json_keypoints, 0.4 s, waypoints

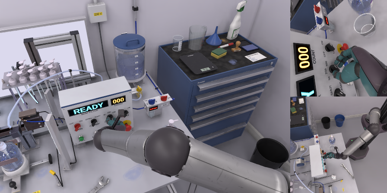R 694 312 1021, 95 14 -28, -9 -73 -68, 16, tips 15 31 124, 24 63 125, 6 62 125, -10 40 66, -21 39 59. Camera 29 418 1756, 69 -28 -67, -37 -93 0
{"arm": {"points": [579.6, 295.6, 1054.1, 695.5, 325.2, 1033.3, 692.2, 299.1, 1008.8], "thumb": [15.2, 31.3, 124.1], "index": [23.5, 62.8, 125.1], "middle": [6.0, 61.6, 125.1], "ring": [-9.9, 40.5, 66.0], "little": [-21.3, 38.7, 59.1]}}

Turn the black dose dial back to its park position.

{"arm": {"points": [580.3, 296.1, 1053.6, 695.2, 322.2, 1027.9, 693.7, 302.8, 1013.1], "thumb": [15.3, 36.2, 124.1], "index": [23.5, 55.9, 125.1], "middle": [6.0, 53.4, 125.2], "ring": [-10.2, 39.7, 66.2], "little": [-21.1, 38.8, 60.5]}}
